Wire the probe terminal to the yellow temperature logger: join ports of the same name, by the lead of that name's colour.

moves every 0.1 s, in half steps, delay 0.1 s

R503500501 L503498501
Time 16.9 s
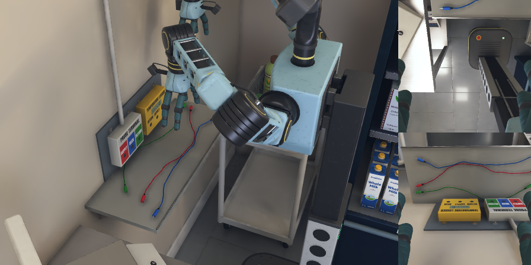C538 R494676595500600500460500408112t519434631i519566631m481566631r481434631e558637634 L487691519500600500540500592112t519566631i519434631m481434631r481566631e522648452

hold
hold
R505498502
hold
hold
hold
hold
L504500501
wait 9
Rt500501500i500499500m500499500r500501500 L503500503500498500500t500499500i500501500m500501500r500499500
R508504510498500501500t500512500i500488500m500488500r500512500 L501508504504492499500t500488500i500512500m500512500r500488500
R512508521497502503500 L498520507505484496500
R519512536495504504500t500511500i500489500m500489500r500511500 L494534508511472494500t500489500i500511500m500511500r500489500
R523516547493504505500t500511499i500490499m500490499r500510499 L491546512514462491500t500489500i500511500m500511500r500489500
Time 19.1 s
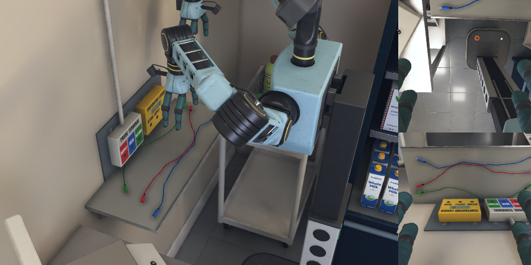C538 R495676596500600499460499408098t519444632i519557632m481557632r481443632e559637636 L486692519501600501536498593098t519557631i519442632m481442632r481558632e521649452

R527520552493506505500t500511497i500489499m500489499r500510499 L490552512517458489500t500489497i500511499m500511499r500489499
R528522554492506507500t500511492i500489495m500489495r500511495e542512553 L490554512517456489500t500489493i500511495m500511495r500489495
R527524552494506506500t500516483i500488487m500488487r500512487 L489554510517456489500t500486485i500511488m500511488r500489488
R529524551494506506500t500515484i500484483m500484483r500517483 L489552510517456489500t500485483i500517482m500517482r500483482
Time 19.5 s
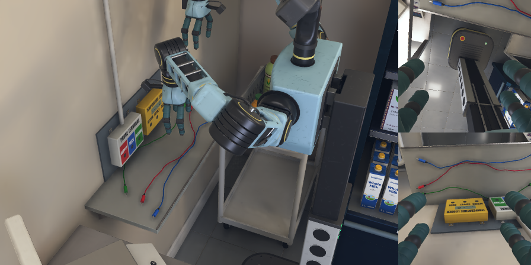C538 R499680605496600495457494410068t519459626i519543629m481543629r481457629e567640647 L484702522506599512511487599069t519541627i519456629m481456629r481544629e519655448

R528526549494508506500t500512488i500486485m500486485r500514485 L489552510518456491500t500488487i500514485m500514485r500486485
R526526550494508508500t500509493i500489489m500489489r500511489 L487552511518456491500t500491491i500511488m500511488r500489488
R526528550494508508500t500508496i500491493m500491493r500508493 L485552512518454491500t500491496i500509493m500509493r500491493
R526530548496508508500t500502498i500492496m500492496r500508496e546522539 L485550512519454489500t500497498i500508496m500508496r500492496
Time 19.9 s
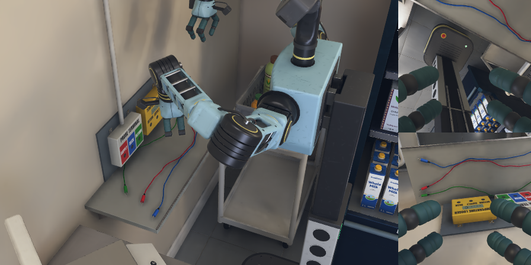C538 R503685613491599491453488412036t519475611i519527612m481527612r481473612e575644656 L482711523507597525484477596037t519526610i519473612m481473612r481527612e518661445

R527532546496510508500t500503499i500498498m500498498r500502498 L485548512519456489500t500496499i500502498m500502498r500498498
R527534546496512508500i500497499m500497499r500502499 L485548512517456489500i500503499m500503499r500497499
R526534544496512508500t500502499i500497498m500497498r500502498 L484548510518456491500t500498499i500503498m500503498r500497498
R524536544498512507500t500503498i500494497m500494497r500506497 L486548509518456491500t500497498i500506497m500506497r500494497
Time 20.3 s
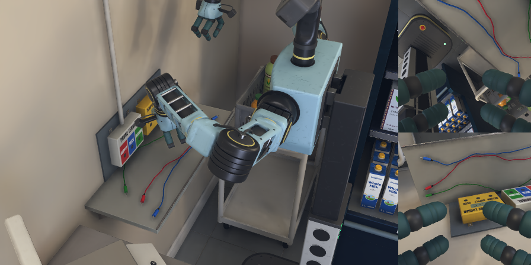C538 R506690621486598490449484415027t519479609i519522610m481522610r481477610e583648662 L478719526506593537459469586027t519521609i519478609m481478609r481522609e518668442

R524538543499512509500t500501499i500498499m500498499r500502499 L486544509520456491500t500499499i500502499m500502499r500498499
R523540541499514509500t500503499i500497499m500497499r500503499e536546536 L487542505520456491500t500497499i500503499m500503499r500497499
R522542539499514509500t500499501i500501501m500501501r500499501e536550534 L487542500520458491500t500501502i500499502m500499502r500501502
R520544539501516508500t500499501 L488540496522458490500
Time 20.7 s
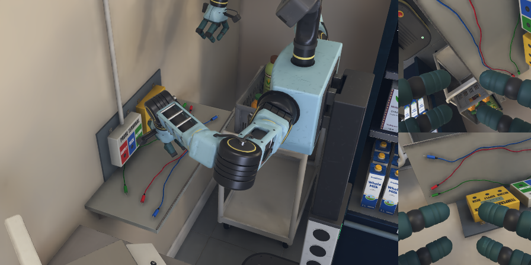C538 R510697628480597490444480420021t519481608i519518608m481518608r481481608e590656668 L475727527501588548437463568021t519519608i519481608m481481608r481519608e521669440

R520544538501518508500i500502501m500502501 L489538493522458490500t500501501
R518546534503518508500 L490536491523456492500
R517548530503518508500 L493536486523456492500
R515548529503518508500e526546518 L494534483524458491500
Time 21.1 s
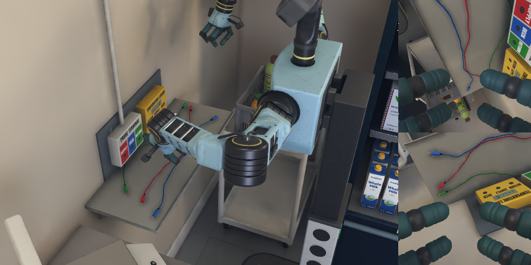C538 R512704634474596492437477425024t519480609i519520609m481520609r481480609e596663672 L473734527492581558420460545023t519520609i519480609m481480609r481520609e526666440

R514548527503520508500 L497530480524458491500
R511546524505520507500 L497526480526460491500
R510544522505520507500 L500520477526460491500
R509544518506520506500 L502516476531464491500
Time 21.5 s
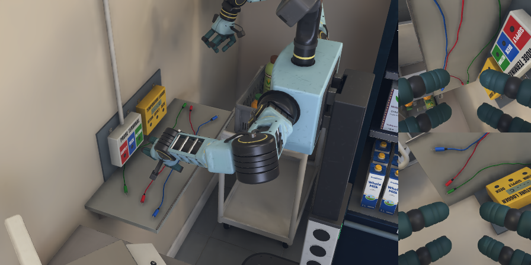C538 R514712639470595497430476432024t519480609i519520609m481520609r481480609e599670674 L472738524482572567410460519023t519520609i519480609m481480609r481520609e531665438

R508544516506522506500 L503510478533466490500
R505542513506522506500 L502506482536470489500
R504540511504520505500 L502504487538472487500
R502540512504520505500e499522504 L499504492540476486500
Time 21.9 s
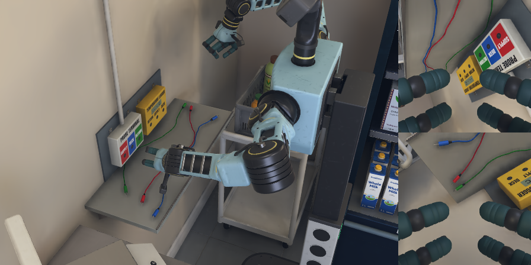C538 R515720642466594504423475441024t519480609i519520609m481520609r481480609e601673675 L471740521472560575407464493023t519520609i519480609m481480609r481520609e539671435

R502540512506520504500 L498506494541480485500
R501540510506520504500 L495510498543486483500
R501538508506520504500 L496512499544492480500
R500538506506520504500e489512504 L494516502543498478500
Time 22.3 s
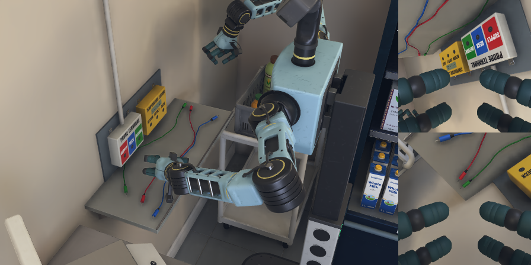C538 R515727644465593510418475449024t519480609i519520609m481520609r481480609e600676676 L470741520467543584406477475023t519520609i519480609m481480609r481520609e542683432

R499536504505522502500e485512505 L495518504543502478500
R499536503503522503500e482504502 L496520506541506477500
R498534501503522503500e479498501 L495518510541510477500
R498532501503520503500 L489516517540512475500
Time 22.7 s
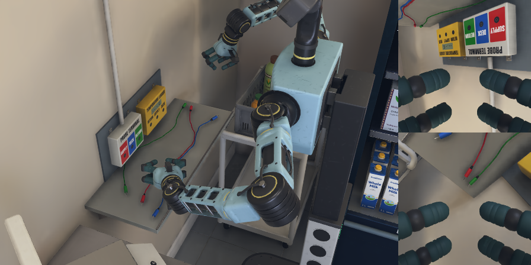C538 R514733645465592517412474459024t519480609i519520609m481520609r481480609e598677676 L469743521473525593404496473023t519520609i519480609m481480609r481520609e537691432

R500532500503520503500 L476518534534508471500
R499532498503520503500 L465520557528504465500
R499530498503520503500 L461522586513498459500
R499528496503522501500 L462522607500492458500
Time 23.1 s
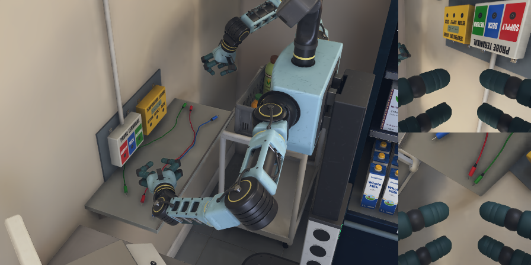C538 R513738645466591523409474469024t519480609i519520609m481520609r481480609e593677676 L465746528481510598404518479023t519520609i519480609m481480609r481520609e521695437

R498526494501522502500e466502499 L473522616486490456500
R497526492501522502500e465510502 L488518615480488456500
R499524492499520503500e465508498 L500512606476486457500
R497524491499520503500 L507506595475484460500
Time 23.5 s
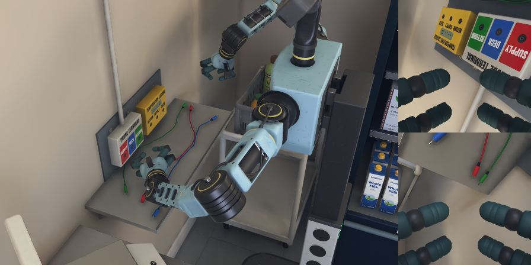C538 R512743644469591528406473481024t519480609i519520609m481520609r481480609e587677676 L460750546480521596412540473023t519520609i519480609m481480609r481520609e508695444

R496522489499520503500 L507498580475480460500
R495520487499522503500 L508494563478478461500
R495518487498522501500 L505490543480474462500
R495516487498522501500 L504492524483472464500
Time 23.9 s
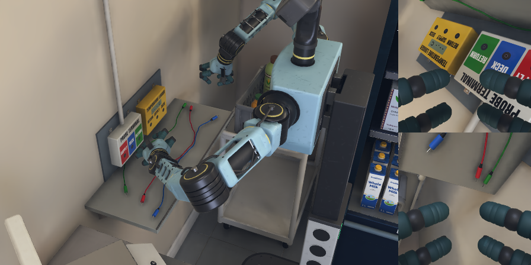C538 R511747643471591531404472493024t519480609i519520609m481520609r481480609e581677675 L460751559476538589427554458023t519520609i519480609m481480609r481520609e501694449

R495518487497520499500 L501492504485468465500
R495520485496520499500 L500494489488468466500
R495522485496520499500 L498494477488466466500
R495524485496520499500 L497496473490466465500
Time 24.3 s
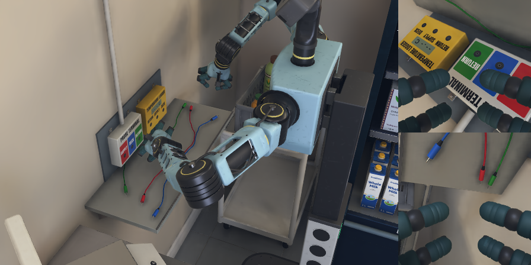C538 R510750641476591533404473505024t519480609i519520609m481520609r481480609e575677674 L460750560470551581449563441023t519520609i519480609m481480609r481520609e501693449

R495526485495520498500 L496496470490466467500
R495528487493520498500 L495496468490464467500
R497528486492520496500 L494500466489464468500
R498528488490520497500 L495504463489464468500
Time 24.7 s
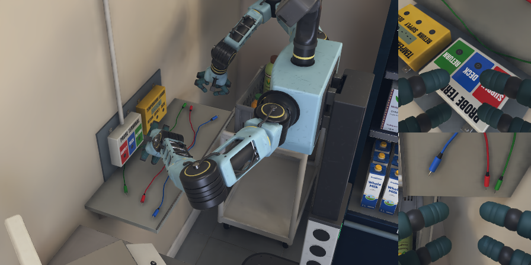C538 R509755638481592533405474517024t519480609i519520609m481520609r481480609e569678672 L459750555466562571475567430023t519520609i519480609m481480609r481520609e503692447

R498526488490520497500 L497514463487464469500
R499524490489520500500 L499522460487464469500
R499524492489518500500 L502528459487466469500
R500524494489518498500 L503532456487466469500
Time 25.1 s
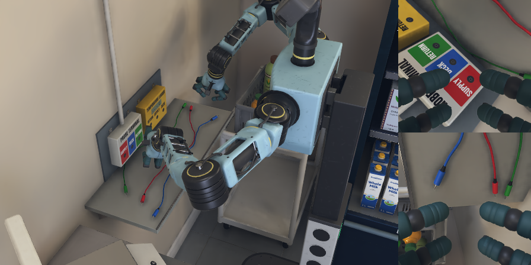C538 R508759636486594530407477530024t519480609i519520609m481520609r481480609e566681671 L458753548465573559502563423023t519520609i519480609m481480609r481520609e503691447

R501524496489518498500e490508497 L504532458485464469500
R501522496489518498500 L506532457485464469500
R501522496487518498500 L507532459485464471500
R501524496487516498500 L507532459485462471500
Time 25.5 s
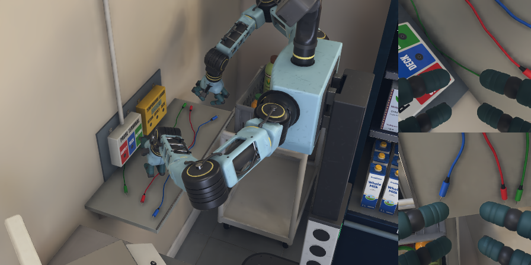C538 R508763635490596525410480540024t519480609i519520609m481520609r481480609e565682671 L458758542468582547526556421023t519520609i519480609m481480609r481520609e503691447

R501524497487516498500 L509530461485462471500
R503524497489516498500 L509530461484462472500
R503522497486516497500 L512530462484462472500
R503522497487518498500 L514532461484462474500
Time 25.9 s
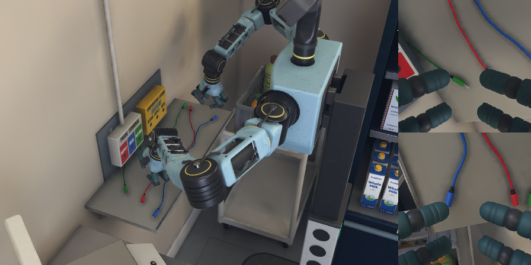C538 R508768634494598518415485550024t519480609i519520609m481520609r481480609e565685671 L460764534474591532554541426023t519520609i519480609m481480609r481520609e501691448

R504522499486518497500 L516532460484462474500
R504524499487516498500 L517530460482462474500
R504522501487516498500 L517530460480462475500
R504522501487516498500 L517530460480460475500
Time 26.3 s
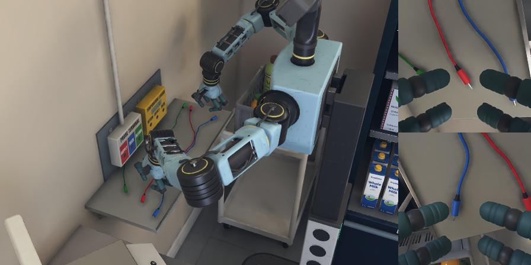C538 R508772634497599511420491560024t519480609i519520609m481520609r481480609e566688672 L462770527483597518574525438023t519520609i519480609m481480609r481520609e500692450

R504522501486516497500 L519530459480460475500
R506522500486516497500 L520530461481462477500
R506518500489514498500 L519524465483468481500e484498514
R504514501491512499500 L518520472486474486500
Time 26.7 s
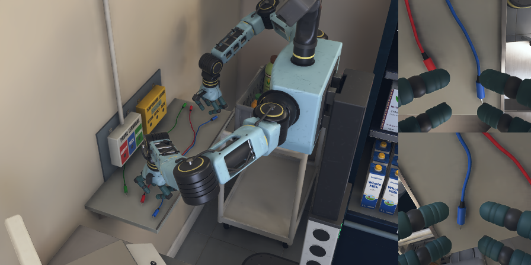C538 R509776634499600503426497567024t519480609i519520609m481520609r481480609e567690672 L465775520494600505589507455023t519520609i519480609m481480609r481520609e498692452

R504508501 L511510483492484490500
L507504491496492495500
hold
hold
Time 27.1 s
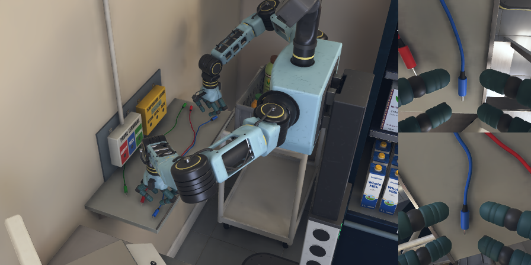C538 R509777634500600500429500570024t519480609i519520609m481520609r481480609e568691673 L467777517500600500593500463023t519520609i519480609m481480609r481520609e497692453

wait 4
R504498501 L504498501
hold
hold
hold
R502508499e490496497 L503508501
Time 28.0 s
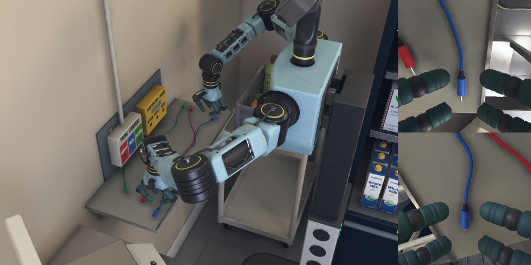C538 R510777634500600500429500570024t519480609i519520609m481520609r481480609e568691673 L467777517500600500593500463023t519520609i519480609m481480609r481520609e497692452

R499520498 L501520504
R499538498500502500500 L499536504500502500500
R499552498 L498548507
R500552500 L500548506
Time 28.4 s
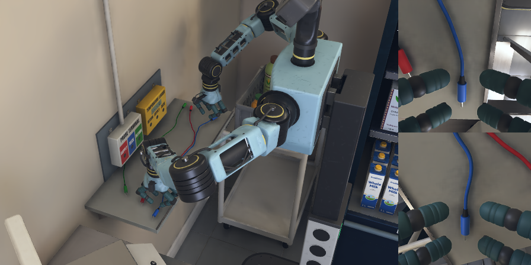C538 R509782634500600500429500571024t519480609i519520609m481520609r481480609e566692672 L467782517500600500593500462023t519520609i519480609m481480609r481520609e495693455

R502544499 L501542504
R502532499 L503532501
R504526499 L502526499
hold
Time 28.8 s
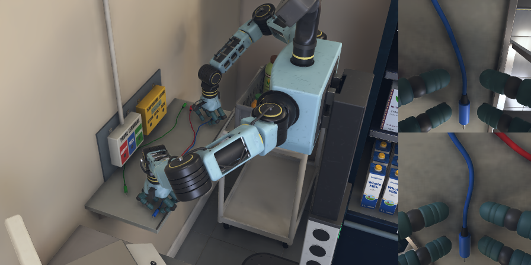C538 R509789633500600500429500571024t519480609i519520609m481520609r481480609e564695671 L466789518500600500593500462023t519520609i519480609m481480609r481520609e493695457

L502506499
hold
Rr500500501
Rt500500501i500500501m500500501
Li500499500m500499500r500501500
Rt500504501i500496501m500496501r500504501 Lt500495500i500505500m500505500r500495500
Rt500505500i500495500m500495500r500505500
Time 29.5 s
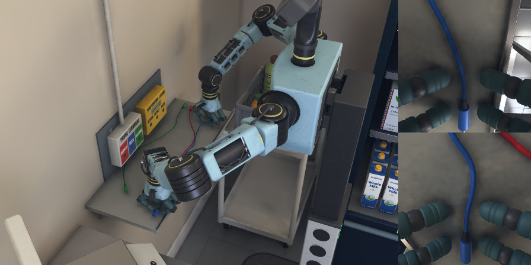C538 R509789633500600500429500571024t519480609i519520609m481520609r481480609e564696671 L466789518500600500593500462023t519520609i519480609m481480609r481520609e493695457

Rt500505500i500495500m500495500 Lt500495500i500505500m500505500r500495500
Rt500505500i500495500m500495500r500505500 Lt500495500i500505500m500505500r500495500
Rt500505500i500495500m500495500r500505500 Lt500495500i500505500m500505500r500495500
Rt500504501i500496501m500496501 Lt500495500i500505500m500505500r500495500
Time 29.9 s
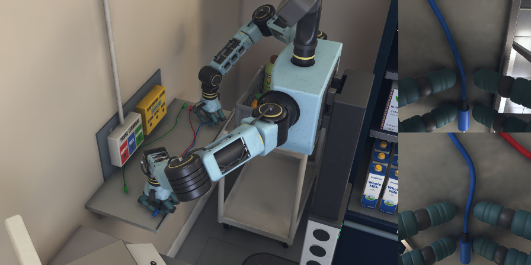C538 R509790633500600500429500571011t519487609i519514609m481514608r481486608e564696671 L466789518500600500593500462010t519513609i519486609m481486609r481513609e493695457

Rt500504501i500496501m500496501r500504501 Lt500495500i500505500m500500501r500498500
Rt500504501i500496501m500501501r500499501 Lt500495500i500505500m500499500r500501500
Rt500505500i500495500r500499500 Lt500495500i500505500
Rt500505500i500495500 Lt500495500i500505500
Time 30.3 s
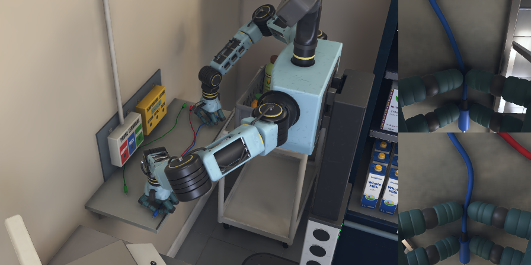C538 R509789633500600500429500571001t519492609i519509609m481512609r481488609e564696671 L467789518500600500593500462000t519507609i519492609m481487609r481512609e493695457

Rt500505500i500495500m500501500 Lt500495500i500505500
Rt500502498i500497498m500497498r500503498 Lt500497497i500505496m500505497r500495497
Rt500506494i500490492m500489493r500511493 Lt500493493i500512490m500512492r500488492
Rt500510491i500484486m500483488r500516488 Lt500489489i500517484m500517487r500483487
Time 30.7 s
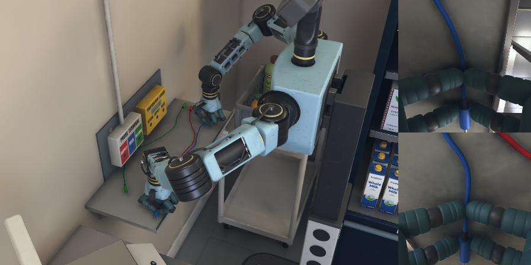C538 R509789633500600500429500571000t519494610i519508610m481512609r481488608e564696671 L467789518500600500593500462000t519506610i519492610m481488608r481511608e493695457

R503498501499498498500t500511490i500483485m500483486r500516487 L503494501500502500500t500488489i500518484m500516487r500484487
R502486499500492500500m500484487 L503482501500506500500t500490491i500516486m500514489r500486489
R499474498500482500500 L501470508500514500500t500491493i500513489m500511492r500489492
R496462495500470500500 L500458517498526501500
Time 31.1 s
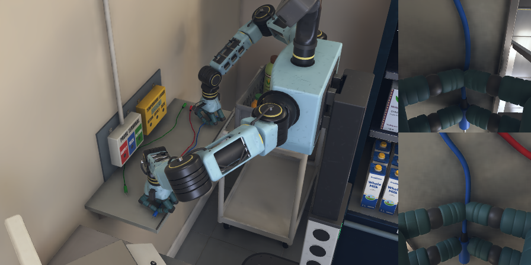C538 R509789634500600500428500569000t519495608i519506608m481509608r481490607e564695671 L466788518500600500592500461000t519505609i519494609m481491607r481509607e493695456

R491460493500460500500t500510492 L500454530498536501500i500514488m500512491r500488491
R488462491500454500500e488478496 L499458539498544501500t500490492e479480524
R484468491501452502500 L495462544501546502500i500515487m500513490r500487490e477480530
R483472489502450499500 L495468546500548500500t500490491i500516486r500487489e475484532
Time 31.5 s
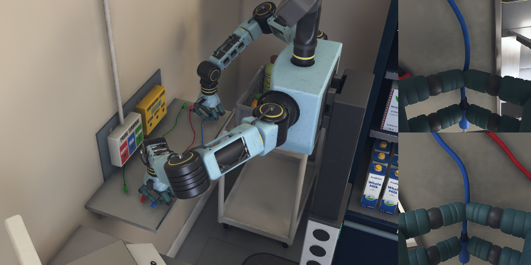C538 R507782632500600500414500551000t519495608i519506608m481509608r481490607e563692671 L466781523499600499582500443000t519505609i519493609m481491607r481509607e491692459

R483476489502450499500 L495470546500548500500t500489491m500514489r500486489
R483476487502450499500 L496472548500548500500i500516485m500515488r500486488
R483476487500452500500 L497476550501548502500
R483478487501452502500 L497480552501548502500
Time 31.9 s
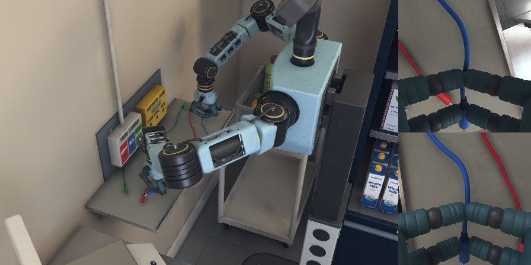C538 R504778631500600501403500525000t519495608i519506608m481509608r481490607e561690669 L465776531499600500563500422000t519505609i519494609m481491608r481509608e487691465

R480480486501452502500 L497484552501548502500
R480484486501452502500 L495486553501546502500
R478484487500452500500 L494488555501546502500
R478486485500452500500 L496490554501546502500
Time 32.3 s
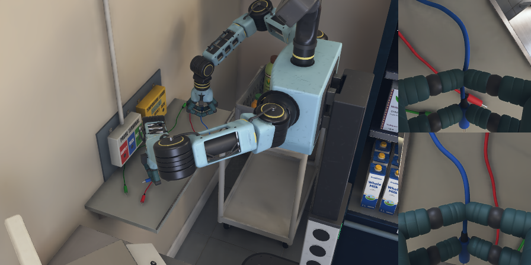C538 R500775628499600501400499497000t519495608i519506608m481509608r481490607e558689668 L464773539498600500539501408000t519505609i519494609m481491608r481509608e484690472

R477486483503450501500e472492482 L496490554501548502500
R477490483503450501500 L496490554499548503500
R475490483503450501500 L496490554499548503500
R475492483500452500500 L494492555501548502500
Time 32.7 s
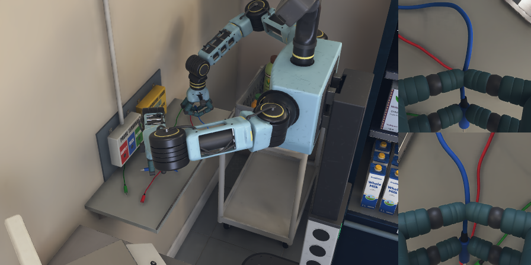C538 R496773626499600502405499469000t519495608i519506608m481509608r481490607e554688665 L462772549497600500513501401000t519505609i519494609m481491608r481509608e480690480

R475490483500452500500 L494490555500548500500
R475490483501452502500 L495490557500548500500e488496555
R475490483501452502500 L492492554501546502500
R475490483501452502500 L487496552501546502500
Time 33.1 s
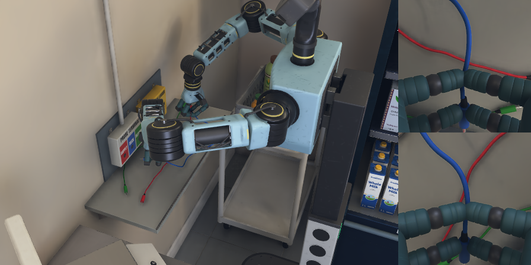C538 R492772623498600501416499446000t519495608i519506608m481509608r481490607e551688663 L461771557498600500488500401000t519505609i519494609m481491608r481509608e479690486

R475492483501450502500 L481500541501540502500
R473492484503450501500 L477502530501530502500
R473494489503450501500 L481502517501520502500
R468498494503452501500 L489502506
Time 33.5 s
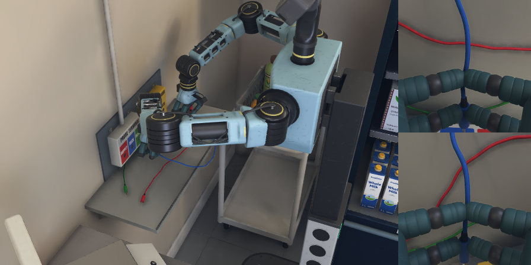C538 R486771621497600501437499422000t519495608i519506608m481509608r481490607e547689660 L458771565497600501464500407000t519505609i519494609m481491608r481509608e478690494

R470500498500458500500
R473502503500466500500
R484502504500478500500
R492502503501488502500e491500493 L502498499
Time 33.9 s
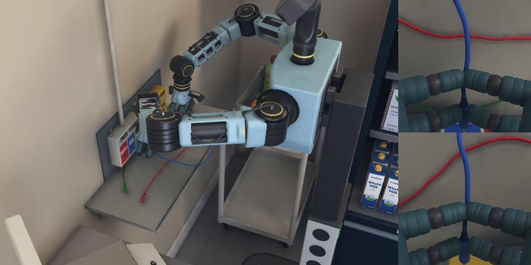C538 R481771620497600501457500410000t519495608i519506608m481509608r481490607e545690657 L456771565497600501461500408000t519505609i519494609m481491608r481509608e478690495

Re495498498
hold
hold
hold
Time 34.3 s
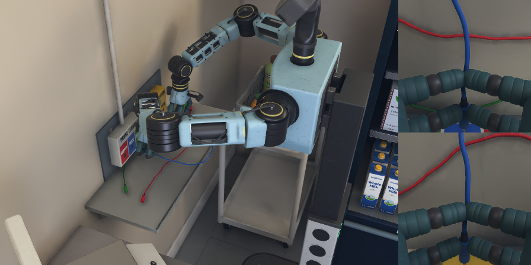C538 R480771621497600501460500408000t519495608i519506608m481509608r481490607e544690657 L456771565497600502461500408000t519505609i519494609m481491608r481509608e478691495

R495500504 L495500504499500498500
R488502508 L486500509499502498500
R483502511 L481500511
R481502511 L479500512499502498500
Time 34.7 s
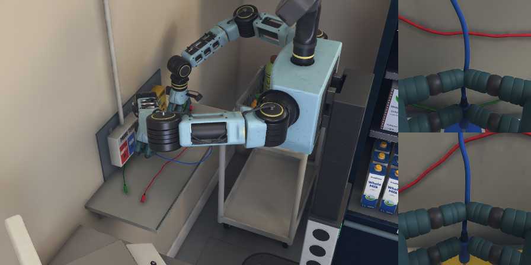C538 R479771622497600501460500408000t519495608i519506608m481509608r481490607e544690656 L454771566498600501460500408000t519505609i519494609m481491608r481509608e477691496

R484502508 L482500509
R485500505 L484500508
R487500505500498500500 L485500505
R487500507 L485500505i500517485
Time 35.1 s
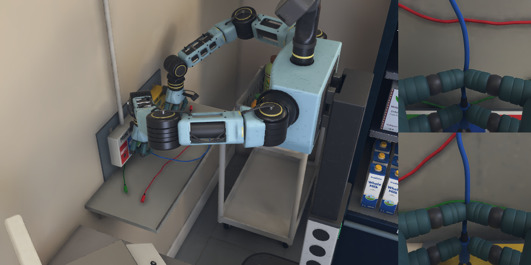C538 R475772623497600501461500408000t519495608i519506608m481509608r481490607e542691655 L451771568499600501460500408000t519505609i519494609m481491608r481509608e477692499

R487500507 L485500505
R484500508 L483500506
R484500508 L484500508e500500517
R482502509e488502485 L480500509e500498517
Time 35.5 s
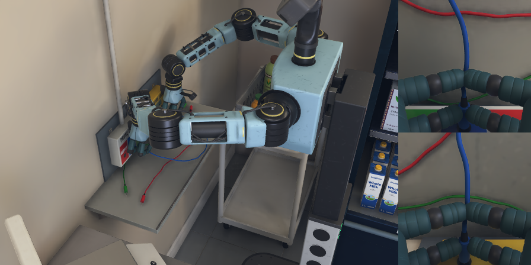C538 R474772624497600501461500408000t519495608i519506608m481509608r481490607e541692654 L450771569498600501460500408000t519505609i519494609m481491608r481509608e477693501

R480502509 L480502509
R480502509 L479500507
R484502508 L481502507
hold
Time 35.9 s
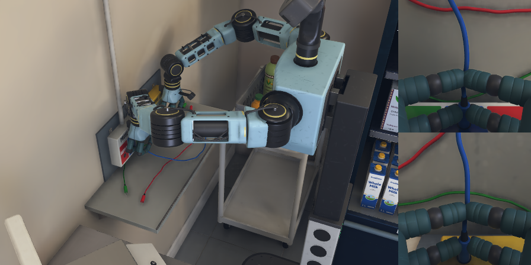C538 R473772624497600501461500408000t519495608i519506608m481509608r481490607e540692652 L449771569498600501460500409000t519505609i519494609m481491608r481509608e478693503

L481502507500500500500
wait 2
R489502506 L485502505
R493502505 L489502504
R496502501 L494502502
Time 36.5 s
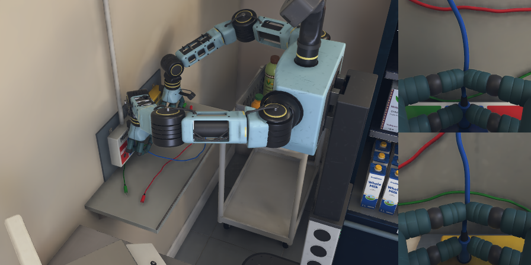C538 R473772624496600501461500408000t519495608i519506608m481509608r481490607e540692652 L449771569498600501459500409000t519505609i519494609m481491608r481509608e477693502

R500502500 L500502500
R504502499 L504502499
R506500498 L508502497
R506500498
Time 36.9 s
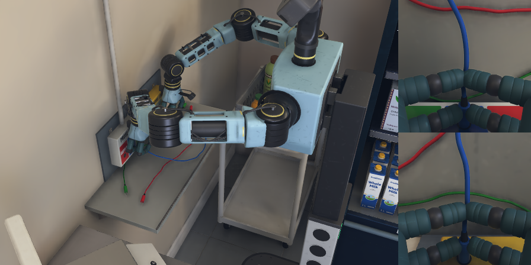C538 R473772624496600501461500408000t519495608i519506608m481509608r481490607e541692653 L449771569498600501460500408000t519505609i519494609m481491608r481509608e477692501

hold
hold
R502500499m500486488r500515488 L504500499i500516485
R500500500t500504495i500490491m500491492r500510492 L500500500t500495494i500510490m500509492r500491492
Rt500493499i500503497m500501498r500499498 Lt500506498i500497496m500498498r500502498
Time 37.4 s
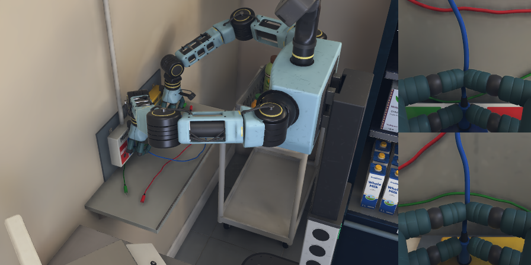C538 R473772624497600501461500408000t519495608i519507608m481509608r481490607e541691654 L449771569498600501460500408000t519505609i519494609m481491608r481509608e477692501

R502498499t500486501i500512500m500509501r500491501 L502498499t500512500i500487500m500490501r500510501
R506486498t500487502i500515502m500511502r500490502 L506486498t500511501i500485501m500489502r500512502
R514472497500502500500t500490502m500511502r500490502 L513472493500498500500t500511502i500488502m500490503r500511503
R532456495500510500500i500506501m500505501r500496501 L524458483500488500500t500506501i500495501m500495501r500505501
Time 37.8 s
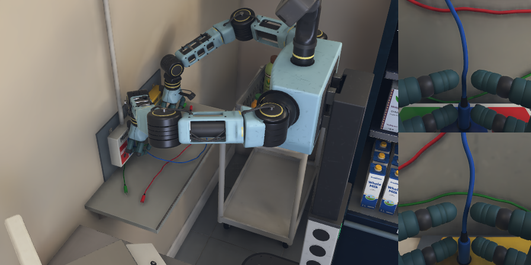C538 R473771624497600501461500408018t519482609i519517609m481518609r481482608e542691654 L449771569498600501460500408017t519516608i519483609m481483608r481517608e477691500

R550452497500522500500t500498500i500502500m500501500 L535454473500478500500m500499500
R563460503499534498500 L538462463499466498500e504474458
R564474511499542498500e537476531 L535478460499458498500e503480461
R552488522499546498500 L528490458499452498500
